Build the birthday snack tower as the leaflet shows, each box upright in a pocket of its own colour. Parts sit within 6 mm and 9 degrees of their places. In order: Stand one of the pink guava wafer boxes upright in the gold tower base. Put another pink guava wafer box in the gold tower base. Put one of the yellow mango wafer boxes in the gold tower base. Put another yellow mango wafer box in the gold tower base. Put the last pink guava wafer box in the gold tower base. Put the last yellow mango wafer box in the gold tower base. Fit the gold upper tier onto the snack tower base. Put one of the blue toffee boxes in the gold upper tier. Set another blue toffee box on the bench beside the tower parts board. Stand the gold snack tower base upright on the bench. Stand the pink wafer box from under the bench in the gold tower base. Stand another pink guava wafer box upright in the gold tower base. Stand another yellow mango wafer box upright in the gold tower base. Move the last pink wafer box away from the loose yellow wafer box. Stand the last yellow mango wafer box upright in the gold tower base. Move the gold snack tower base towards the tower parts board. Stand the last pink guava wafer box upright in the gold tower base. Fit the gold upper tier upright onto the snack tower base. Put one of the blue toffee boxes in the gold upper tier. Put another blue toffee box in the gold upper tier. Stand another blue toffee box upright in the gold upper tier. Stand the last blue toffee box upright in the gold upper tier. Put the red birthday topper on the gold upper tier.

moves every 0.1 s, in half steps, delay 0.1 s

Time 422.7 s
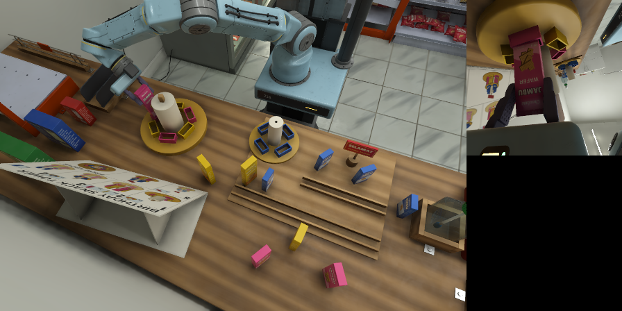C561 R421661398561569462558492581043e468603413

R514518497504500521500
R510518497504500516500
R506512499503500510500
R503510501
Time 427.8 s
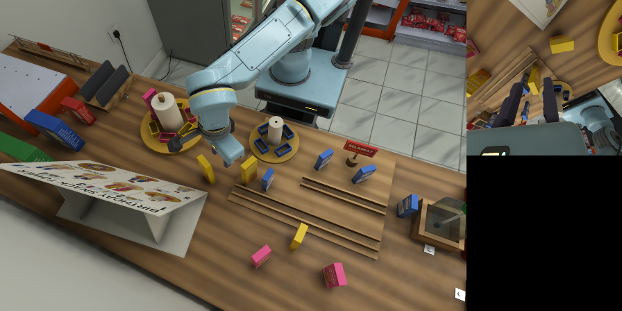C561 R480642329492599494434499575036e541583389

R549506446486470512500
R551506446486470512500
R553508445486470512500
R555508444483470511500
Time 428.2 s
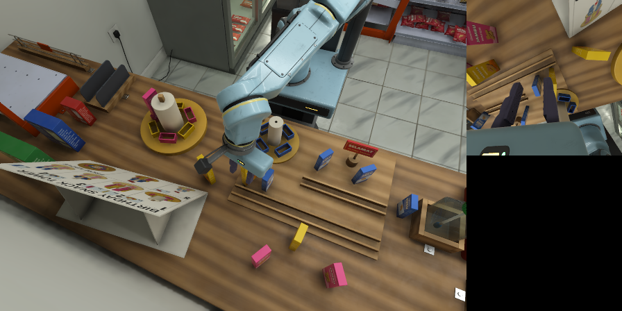C561 R491644317486597481419499558036e548583390

R552508447482470509500
R554508446484470508500
R554508446484470508500
R557510445483470506500
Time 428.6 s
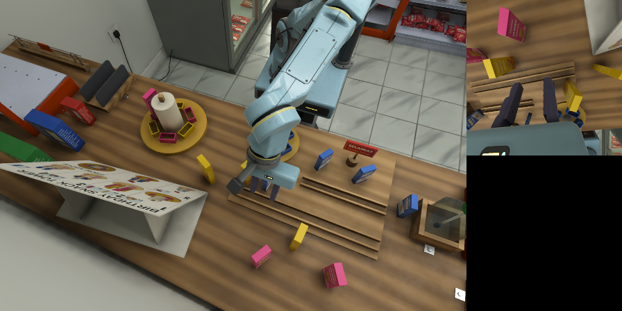C561 R503645305485593466408499538036e553583390

R555508448482470504500
R556508447479470504500
R556508447479470504500
R557508449479470504500
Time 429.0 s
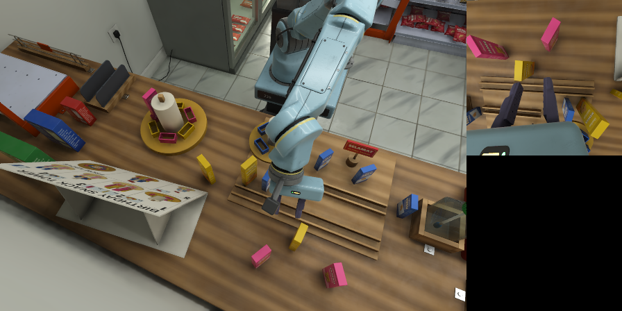C561 R515647294491587451401499516036e554583390

R560508446480472501500
R567510442482474500500
R569510441484478499500
R568510444488484499500
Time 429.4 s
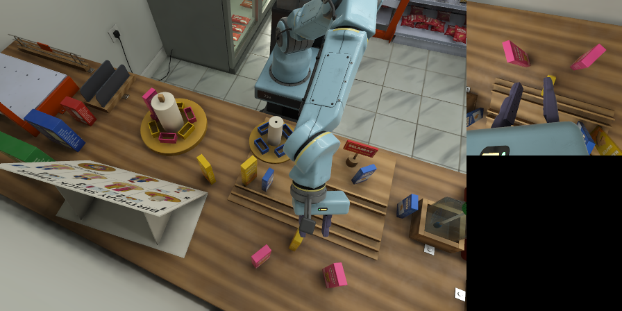C561 R529650281502579439400499496036e553585387

R556510452493490499500
R543508465495494498500
R523502479
R513502489
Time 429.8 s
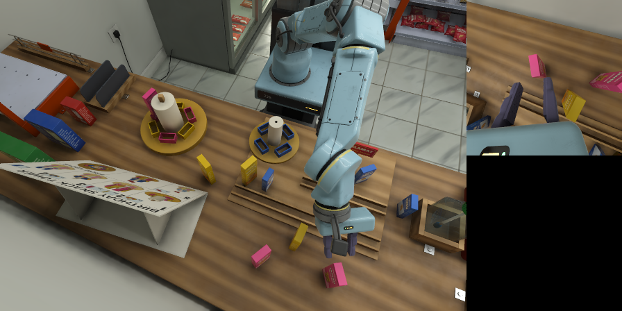C561 R540651272507576435401500489036e555591382

hold
R502498499
hold
R500500500
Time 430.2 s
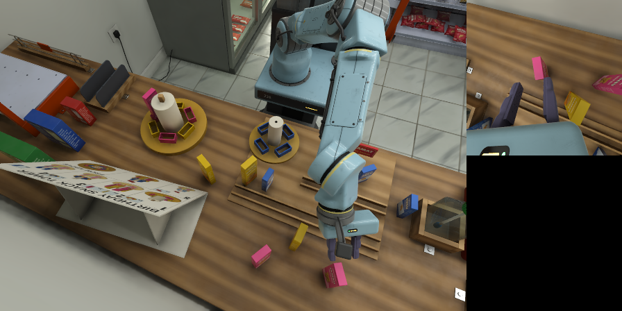C561 R541651271507576435401500489036e556592381

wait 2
R500508496
R501516488
R502528481
R503536479
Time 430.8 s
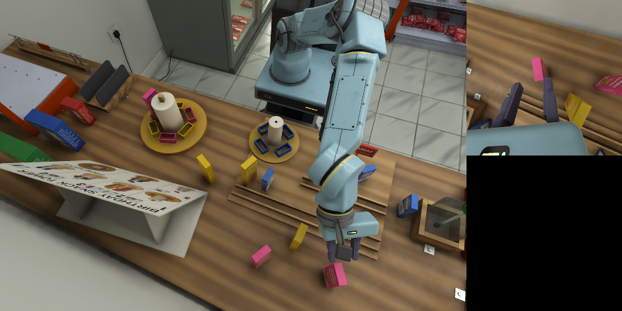C561 R541653270507576435401500489036e556594380

R505538478
R507536479500502500500
R507526483
R507518487
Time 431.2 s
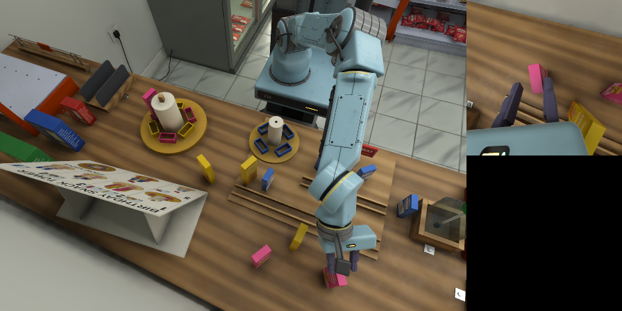C561 R542661265506576435401499490036e556600375

R504510494
hold
hold
R500500500500500500464
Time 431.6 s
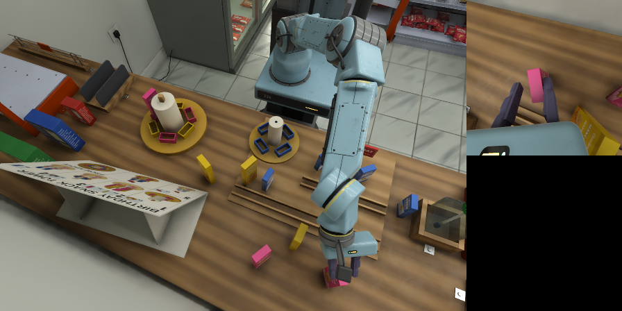C561 R543664264506576435400499490036e557603374

hold
hold
hold
hold
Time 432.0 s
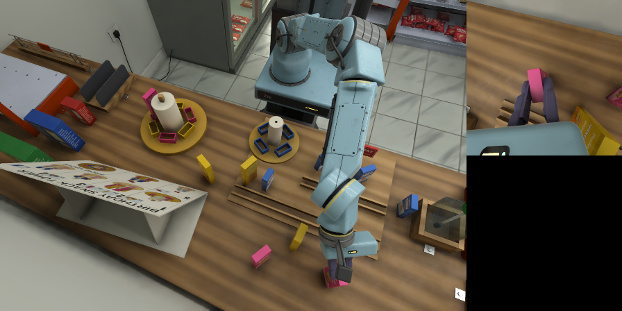C561 R543664264506576435400499490017e557603374

hold
hold
hold
R500486500
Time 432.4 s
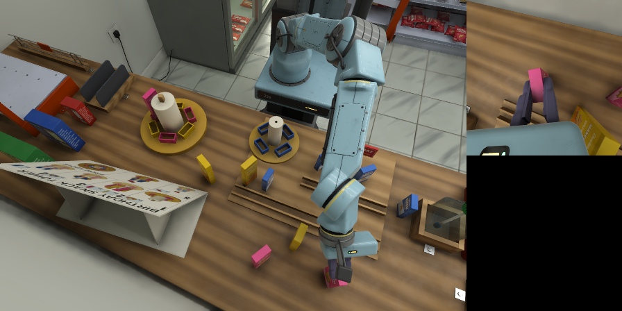C561 R543664264506576435400500490016e557603374

R500470500
R499446503
R495426507
R487412520
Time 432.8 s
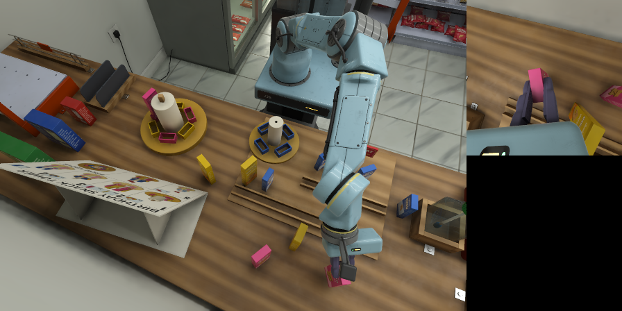C561 R543655264506576435400499490016e557601375

R477410534
R467418550
R459430561500498500500
R450440570
